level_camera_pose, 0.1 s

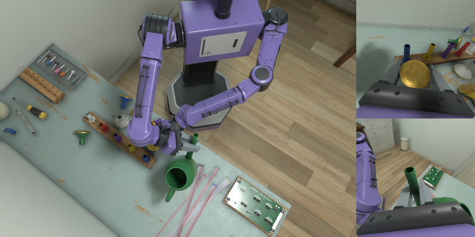R 66 863 208, 86 50 -8, 9 -31 -95, 22. L -102 1067 259, -74 45 -49, -55 0 83, 69. Camera 1928, 1 94 34, 100 -1 0
R516716302586550492509469405022 L474767315426545451445500583069

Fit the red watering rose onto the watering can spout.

R516715302586550492509469405000 L480759317425544451446502584059
